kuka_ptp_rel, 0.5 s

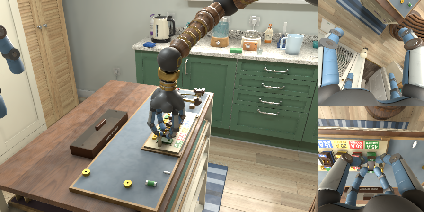R joints 38 72 -119 115 57 -73 30, 514 -78 84, 4 1 -100, 56 83 4, 31, tips 0 -26 178, 28 3 178, 1 25 177, -26 -2 176. L joints -19 101 81 112 -104 -94 -5, 522 553 510, 0 0 -100, 0 -100 0, 195, tips 0 110 179, 110 0 179, 0 -110 179, -110 0 179. Torso joints 566. Base. Camera 92 719 664, 44 -77 -46, -87 -48 -2

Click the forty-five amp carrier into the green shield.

R: PTP_REL {A1 -0.01, A2 0.18, A3 0.25, A4 0.44, A5 0.15, A6 -0.32, A7 0.24}
R: GRIP(15.8)
L: PTP_REL {A1 -0.01, A2 0.02, A3 -0.02, A4 0.11, A5 -0.01, A6 0.01, A7 -0.10}
